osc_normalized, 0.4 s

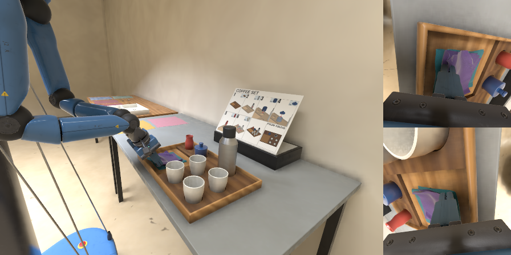R 438 -172 847, 50 0 -87, -87 -1 -50, 2. L 438 -70 848, 50 -1 -86, 86 1 50, 2. Base. Camera 168 -848 1233, 52 80 -30, 84 -54 2

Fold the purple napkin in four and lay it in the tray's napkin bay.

[0.001, 0.000, 0.002, 0.000, 0.000, 0.000, 0.54, -0.001, -0.002, -0.001, 0.000, 0.000, 0.000, 0.52, 0.000, 0.000, 0.000]
